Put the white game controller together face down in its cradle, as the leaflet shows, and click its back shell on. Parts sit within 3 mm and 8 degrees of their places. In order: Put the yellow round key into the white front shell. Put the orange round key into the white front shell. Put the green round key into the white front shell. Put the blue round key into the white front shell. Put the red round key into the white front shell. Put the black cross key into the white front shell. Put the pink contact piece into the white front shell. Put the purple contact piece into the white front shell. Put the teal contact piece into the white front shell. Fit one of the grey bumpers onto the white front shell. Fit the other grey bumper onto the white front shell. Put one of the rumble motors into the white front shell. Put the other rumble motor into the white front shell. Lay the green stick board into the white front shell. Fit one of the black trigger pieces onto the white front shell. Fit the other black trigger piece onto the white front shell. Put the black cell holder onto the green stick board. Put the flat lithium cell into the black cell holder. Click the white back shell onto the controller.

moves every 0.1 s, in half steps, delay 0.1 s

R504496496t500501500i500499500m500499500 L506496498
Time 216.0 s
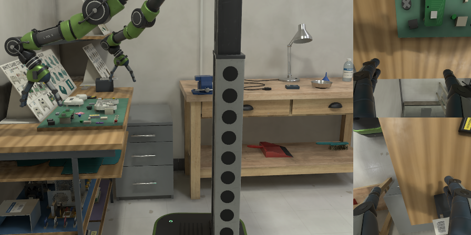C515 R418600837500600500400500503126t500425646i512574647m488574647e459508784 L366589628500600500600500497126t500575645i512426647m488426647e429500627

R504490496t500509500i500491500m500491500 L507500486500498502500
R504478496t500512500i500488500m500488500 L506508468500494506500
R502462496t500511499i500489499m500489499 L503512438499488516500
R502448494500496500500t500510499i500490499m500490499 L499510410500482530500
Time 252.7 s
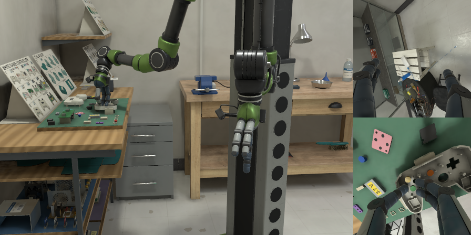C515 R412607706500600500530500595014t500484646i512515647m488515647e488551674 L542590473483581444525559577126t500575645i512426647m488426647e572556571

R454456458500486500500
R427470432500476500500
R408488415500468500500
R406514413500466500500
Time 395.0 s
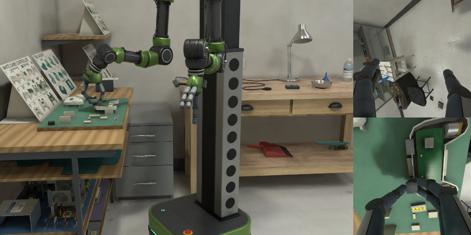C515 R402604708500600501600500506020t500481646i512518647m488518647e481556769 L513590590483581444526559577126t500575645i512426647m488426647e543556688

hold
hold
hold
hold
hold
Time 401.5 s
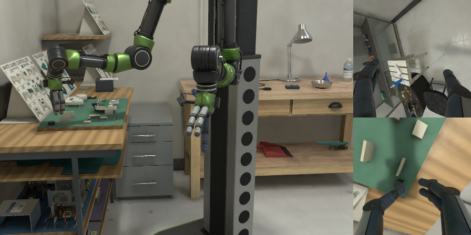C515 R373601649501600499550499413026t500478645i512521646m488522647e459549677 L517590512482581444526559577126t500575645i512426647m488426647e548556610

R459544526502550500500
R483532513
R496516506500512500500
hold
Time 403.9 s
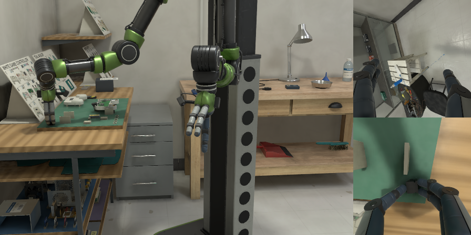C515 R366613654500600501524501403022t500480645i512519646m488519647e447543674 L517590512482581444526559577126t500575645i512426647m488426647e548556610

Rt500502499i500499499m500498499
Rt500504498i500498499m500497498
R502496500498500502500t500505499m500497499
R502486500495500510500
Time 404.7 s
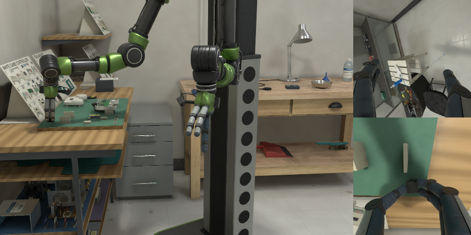C515 R366608654487599496519498402021t500481645i512519646m488519647e452546677 L517590512482581444526559577126t500575645i512426647m488426647e548556610

R519434523463556564500
R524438535457566556500
R526444543452574544500
R527456551446578529500
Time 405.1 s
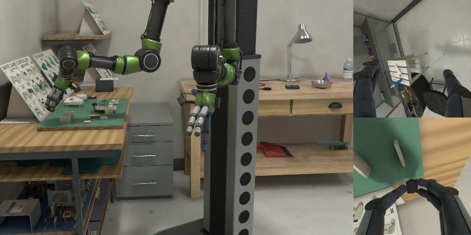C515 R368596659449585486485475404021t500481645i512519646m488519647e472554687 L517590512482581444526559577126t500575645i512426647m488426647e548556610

R527466553445580519500
R529476556443582509500
R529482556444582503500
R527488555442582497500
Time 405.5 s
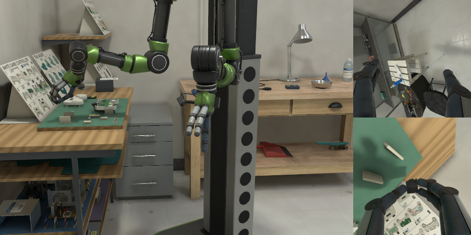C515 R372592667436576487454448428021t500481645i512519646m488519647e478556691 L517590512482581444526559577126t500575645i512426647m488426647e548556610

R527492553442582493500
R525494553442582491500
R525496551442582489500
R525498551442582491500
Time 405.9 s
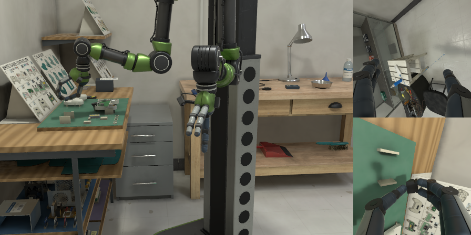C515 R376591676434575493428434477021t500481645i512519646m488519647e482556694 L517590512482581444526559577126t500575645i512426647m488426647e548556610

R525498549440582491500
R525498549440582493500
R523498549442582493500
R523500549442582491500
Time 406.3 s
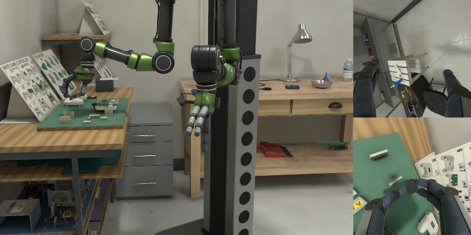C515 R380590684436577498428440534021t500481645i512519646m488519647e486556695 L517590512482581444526559577126t500575645i512426647m488426647e548556610

R523500549444582489500
R524500547445582485500
R524502547447582481500
R522502547449582477500
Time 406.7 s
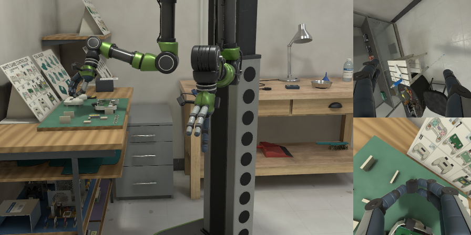C515 R383591692442581503452463580021t500481645i512519646m488519647e491556695 L517590512482581444526559577126t500575645i512426647m488426647e548556610

R521502549451584473500
R521504549456584470500
R521504549458586468500
R522506547462586468500
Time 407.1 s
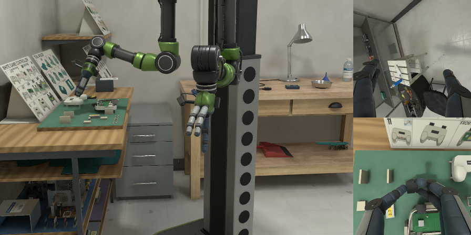C515 R387592700457590504493493600021t500481645i512519646m488519647e492556695 L517590512482581444526559576126t500575645i512426647m488426647e548556610

R521506549464588466500
R521506549468588466500
R521508553470590466500
R523508555474590467500
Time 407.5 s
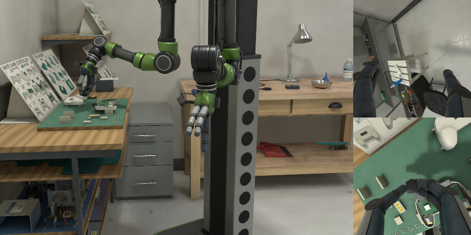C515 R391593708477597501543509590021t500481645i512519646m488519647e491556695 L517590512482581444526559576126t500575645i512426647m488426647e548556610

R525510557476592469500
R527510561479594471500
R531514564483594473500
R533518566487590477500
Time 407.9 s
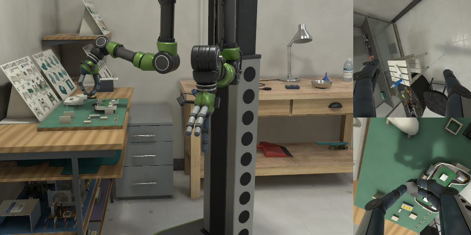C515 R395595718494600494584508554021t500481645i512519646m488519647e490556695 L517590512482581444526559576126t500575645i512426647m488426647e548556610

R531524564491582484500
R523532549495562490500
R516536531498542496500
R509526513500522498500
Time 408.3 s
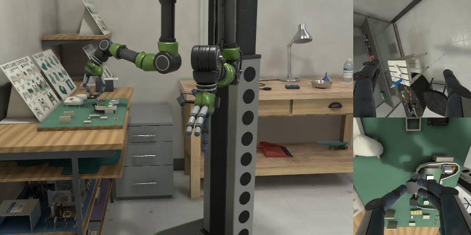C515 R399599727500599489599501513021t500481645i512519646m488519647e491556695 L517590512482581444526559576126t500575645i512426647m488426647e548556610

R506514504
R502504500
hold
hold
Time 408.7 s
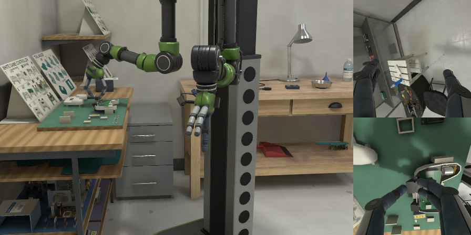C515 R400602728500599489600500506021t500481645i512519646m488519647e493556694 L517590512482581444526559576126t500575645i512426647m488426647e548556610

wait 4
R502500500498500500500i500498500
R504502500498502500500
R504504500
R504506500
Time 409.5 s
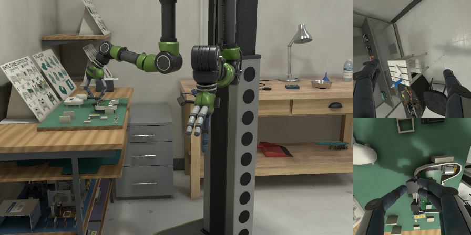C515 R400602728500599489600500506021t500481645i512519646m488519647e492556694 L517590512482581444526559576126t500575645i512426647m488426647e548556610

hold
R502504502
hold
hold
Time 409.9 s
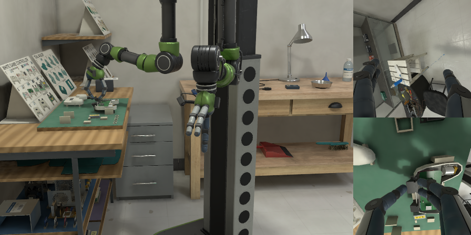C515 R400603728500599489600500505021t500481645i512519647m488519647e493556694 L517590512482581444526559576126t500575645i512426647m488426647e548556610

R502500504
hold
hold
R502502502
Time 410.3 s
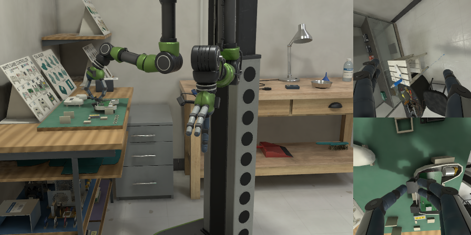C515 R400603728500599489600500505021t500481645i512519647m488519647e493556694 L517590512482581444526559576126t500575645i512426647m488426647e548556610

R502502498506500500500
R500502496512500501500
R502502494516500501500
R502500494518500501500
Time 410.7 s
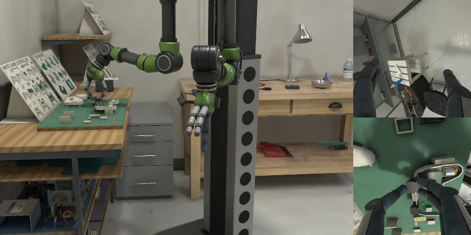C515 R400604728500600491600500505021t500481645i512519647m488519647e493556694 L517590512482581444526559576126t500575645i512426647m488426647e548556610

R502500496
hold
hold
hold
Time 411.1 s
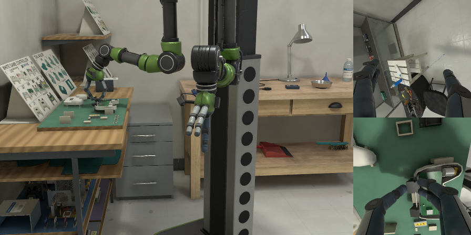C515 R400604728500600499600500505021t500481645i512519647m488519647e496556693 L517590512482581444526559576126t500575645i512426647m488426647e548556610

Rt500503499m500497499
Rt500501500i500499500m500499500
Rt500499500i500501500m500501500
Rt500498500i500502500m500502500
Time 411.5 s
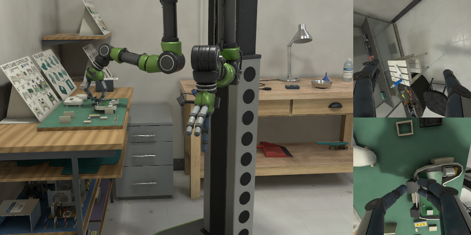C515 R400604728500600499600500505021t500481645i512519647m488519647e496556693 L517590512482581444526559576126t500575645i512426647m488426647e548556610

Rt500498500i500502500m500502500
Ri500502500
R502498502t500499500i500501500m500501500
R502488502t500499500
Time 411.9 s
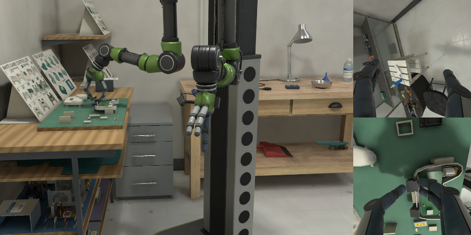C515 R400604728500600499600500505025t500479645i512521647m488521647e496556693 L517590512482581444526559576126t500575645i512426647m488426647e548556610

R502480502
R502480500
hold
hold
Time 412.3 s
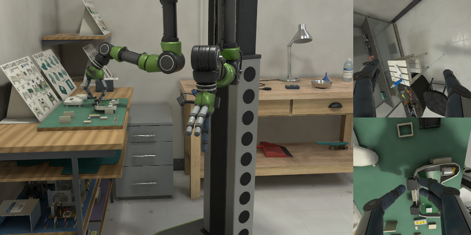C515 R400602728500600499600500505027t500478645i512522647m488521647e496556693 L517590512482581444526559576126t500575645i512426647m488426647e548556610

hold
hold
Rt500497501i500503501m500503501
Rt500484504i500515504m500515504
Rt500470504i500531503m500531503
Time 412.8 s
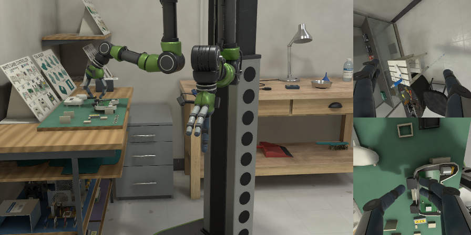C515 R400601728500600499600500505030t500476646i512523647m488523648e496556693 L517590512482581444526559576126t500575645i512426647m488426647e548556610

Rt500456499i500544499m500544499
Rt500465497i500534497m500535497
Rt500477496i500523496m500523496
hold
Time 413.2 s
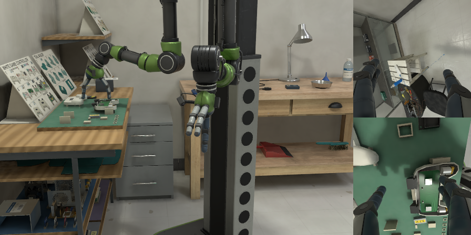C515 R400602728500600499600500505119t500431647i512567649m488567649e496556693 L517590512482581444526559576126t500575645i512426647m488426647e548556610

hold
hold
R502498504t500508500i500492500m500492500
R502496506t500512500i500488500m500489500
R503496512t500510499i500490499m500490499
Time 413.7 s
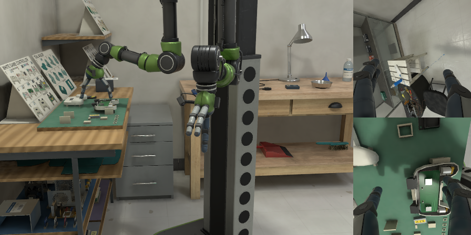C515 R400601728500600499600500505121t500430647i512568648m488568648e495556693 L517590512482581444526559576126t500575645i512426647m488426647e548556610

R505496514t500509499i500491499m500491499
R507496518t500510499i500490499m500490499
R509496520t500511500i500489500m500489500
R511498525t500512500i500488500m500488500
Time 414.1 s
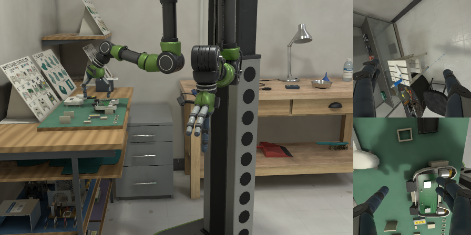C515 R401601730500600499600500505094t500443645i512555646m488555647e495556693 L517590512482581444526559576126t500575645i512426647m488426647e548556610

R513498529t500512497i500488496m500488496
R512498533t500512493i500488492m500488492
R512498537t500513486i500486485m500487485
R514498541502498498500t500512487i500488488m500488488
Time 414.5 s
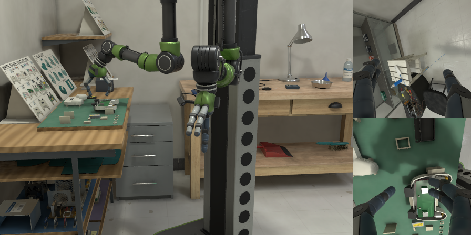C515 R402601735500600499600500505062t500459641i512539641m488539641e494556693 L517590512482581444526559576126t500575645i512426647m488426647e548556610

R516498543t500511491i500490492m500489492
R516498543t500501500i500501500m500501500
R516498545t500504498i500497499m500497499
R516498545t500502498i500499499m500498499
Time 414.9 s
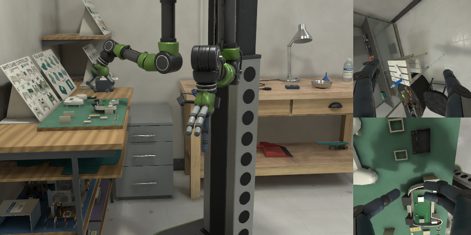C515 R405601742501600500600499506043t500469631i512529632m488529632e492556694 L517590512482581444526559576126t500575645i512426647m488426647e548556610

R518500545500500498500t500505497i500496498m500496498
R518500545t500501500i500499500m500499500
R516502545t500503500i500498500m500499500
R516502545t500499501i500500501m500500501
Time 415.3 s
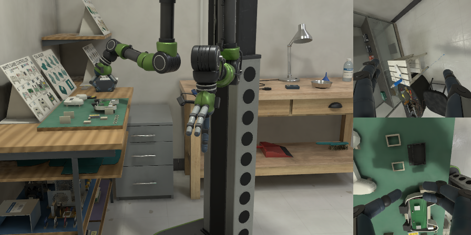C515 R407601749501600500600499506037t500473629i512527630m488526630e490556696 L517590512482581444526559576126t500575645i512426647m488426647e548556610

R516506545500498498500t500502500i500498500m500498500
R516508543t500500501i500499500m500499500
R516512543
R516516539t500499500
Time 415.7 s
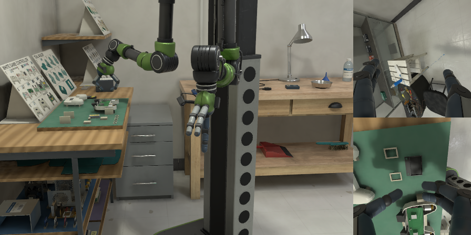C515 R409602757502600500600498507034t500474630i512525631m488525631e487556698 L517590513482581444526559576126t500575645i512426647m488426647e548556610

R514518537
R512522533
R511524527
R509526518
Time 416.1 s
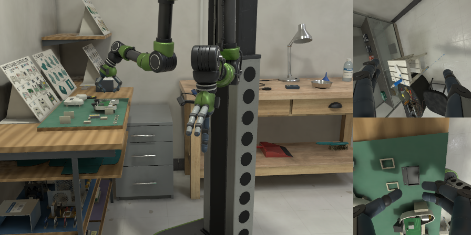C515 R412606763502600500600498507035t500473629i512525631m488525631e485556701 L517590513482581444526559576126t500575645i512426647m488426647e548556610

R507526512
R506524508
R504522506
R502518504
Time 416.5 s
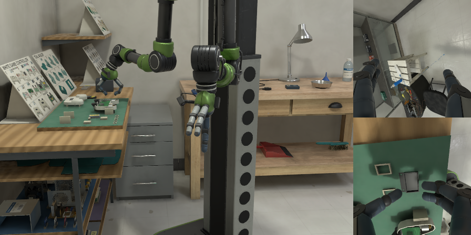C515 R412610765502600500600498507035t500473629i512525631m488525631e485556701 L517590513482581444526559576126t500575645i512426647m488426647e548556610

R502514502
R502510500
R502508500
hold
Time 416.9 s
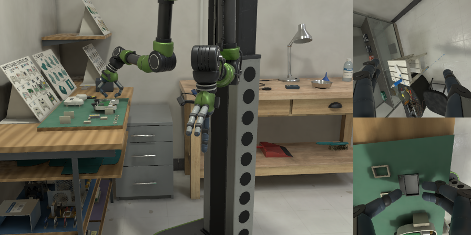C515 R412612765502600500600498507035t500473629i512525631m488525631e485556701 L517590513482581444526559576126t500575645i512426647m488426647e548556610

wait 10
R502500498
hold
hold
hold
R502504498500500498500
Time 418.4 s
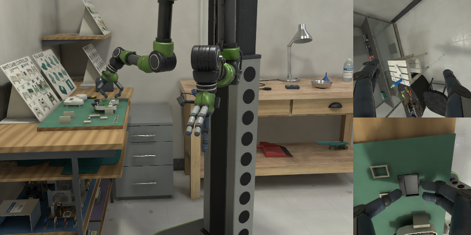C515 R412613765502600500600498507035t500473629i512525631m488525631e485556701 L517590513482581444526559576126t500575645i512426647m488426647e548556610

R504510498
R504516498
R502518498
R502518498
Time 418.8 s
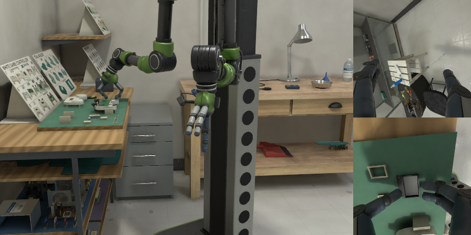C515 R413615765503600500600497507035t500473629i512525631m488525631e485556701 L517590513482581444526559576126t500575645i512426647m488426647e548556610

R502516500
R502510500
hold
hold
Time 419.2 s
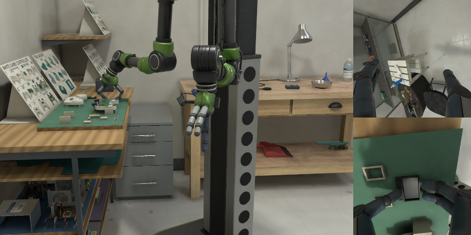C515 R413617764503600500600497507035t500473629i512525631m488525631e485556701 L517590513482581444526559576126t500575645i512426647m488426647e548556610

hold
Rt500504500i500496500m500496500
Rt500505500i500495500m500495500
Rt500505500i500495500m500495500
Rt500505500i500495500m500495500
Rt500501500i500499500m500499500
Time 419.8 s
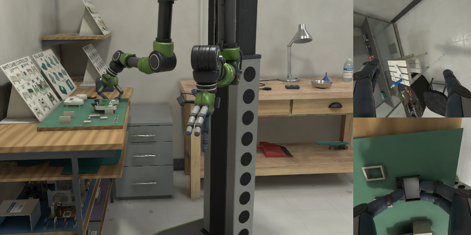C515 R413617764503600500600497507027t500477629i512521631m488521631e485556701 L517590513482581444526559576126t500575645i512426647m488426647e548556610

Rt500502499i500498499m500498499
Rt500503498
Rt500505498i500496498m500496498
R502498500
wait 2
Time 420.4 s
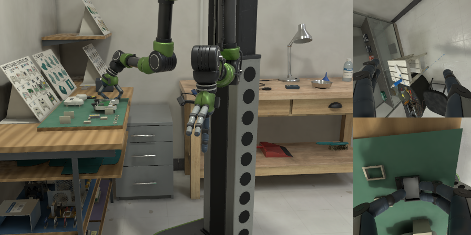C515 R413617764503600500600497507023t500480628i512521631m488521631e485556701 L517590513482581444526559576126t500575645i512426647m488426647e548556610

R500498500
R500494500
R500478500
R502458496
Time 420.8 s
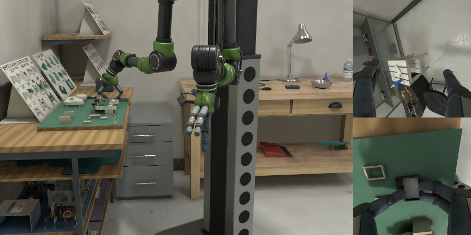C515 R413617764503600500600497507023t500480629i512520630m488520630e485556701 L517590513482581444526559576126t500575645i512426647m488426647e548556610

R501430478
R503412450
R503414410
R503432374500502500500
